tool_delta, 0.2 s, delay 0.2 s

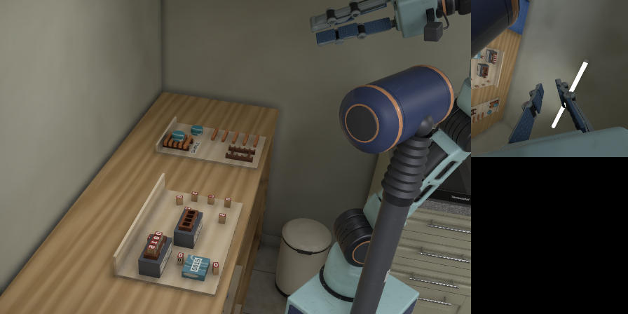R 178 265 863, -90 40 18, -44 -74 -51, 33. Camera 1091, 4 53 85, 100 -7 0

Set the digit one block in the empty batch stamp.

R473423597534524518500
